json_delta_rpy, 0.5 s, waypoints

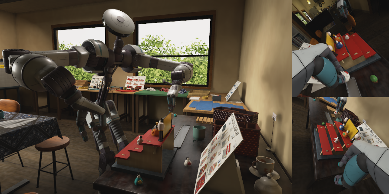R 613 -562 226, 0 0 -100, 31 95 0, 19, tips 21 31 154, 22 85 155, 8 54 93. L 581 44 227, 3 -5 -100, -44 90 -5, 1, tips 21 -42 153, 24 -72 155, 9 -55 79. Base. Camera 1252 -967 496, -65 74 -15, 75 66 1

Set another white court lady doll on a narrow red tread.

{"right": {"position": {"x": -0.3, "y": -0.1, "z": -0.3}, "rotation": {"roll": 0.1, "pitch": 0.0, "yaw": 0.0}, "thumb": {"thumb_x": 0.2, "thumb_y": -0.1, "thumb_z": 0.0}, "index": {"index_x": -0.3, "index_y": 0.3, "index_z": 0.0}, "middle": {"middle_x": -0.1, "middle_y": -0.1, "middle_z": 0.0}}, "left": {"position": {"x": -1.6, "y": -203.2, "z": -9.3}, "rotation": {"roll": -0.2, "pitch": 0.1, "yaw": -26.8}, "grip": 0.00, "thumb": {"thumb_x": 2.1, "thumb_y": -7.1, "thumb_z": -1.9}, "index": {"index_x": 1.0, "index_y": 6.9, "index_z": -2.0}, "middle": {"middle_x": 0.0, "middle_y": -0.1, "middle_z": 0.0}}, "base": {"forward": 0.0, "left": -0.3, "turn_left": 0.0}}
